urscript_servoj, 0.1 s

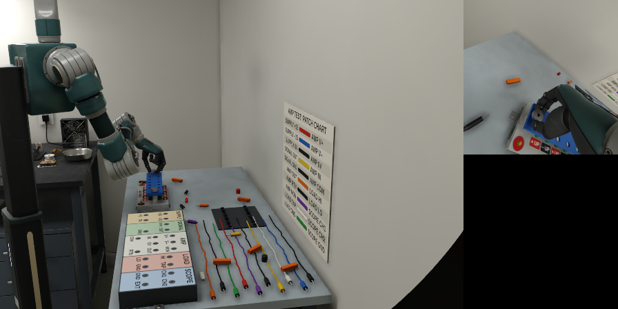R joints 19 7 -59 103 -17 -106 83, 430 43 92, 0 0 -100, 85 -53 0, 17, tips 15 30 125, 24 62 126, 6 61 125, -10 43 56, -22 42 51. Torso joints 889. Base. Camera -447 -1554 627, 61 75 -26, 78 -63 -1
servoj([0.3398, 0.1219, -1.0227, 1.8049, -0.3037, -1.8511, 1.4558])
rq_move(211)
set_thumb([0.015, 0.030, 0.125])
set_index([0.024, 0.062, 0.126])
set_middle([0.006, 0.061, 0.125])
set_ring([-0.010, 0.043, 0.056])
set_little([-0.022, 0.042, 0.051])
set_torso([0.889])
set_base([0.000, 0.000, 0.0000])

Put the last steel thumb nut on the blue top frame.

servoj([0.3407, 0.1236, -1.0251, 1.8062, -0.3007, -1.8485, 1.4510])
rq_move(248)
set_thumb([0.016, 0.038, 0.122])
set_index([0.023, 0.056, 0.124])
set_middle([0.006, 0.058, 0.124])
set_base([0.000, 0.000, 0.0001])
